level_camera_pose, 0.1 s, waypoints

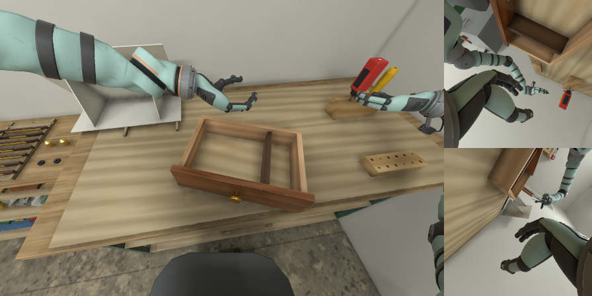R 431 267 397, -29 25 92, -96 -6 -28, 52, tips 13 7 104, 18 71 105, 4 72 105. L 53 200 323, 82 0 58, -53 -38 75, 40, tips 13 -13 104, 20 -66 105, 5 -65 105. Base. Head 0 42. Camera 464, 0 80 60, 100 0 0
R608567349471525592404494472052t500500500i500500500m500500500 L513550331582500558447462575040t500500500i500500500m500500500 B500500500 E500500

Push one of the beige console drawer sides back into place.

R608567349471525592404494472051 L514550331582500558447462575040m500499500 B501528492 E501500
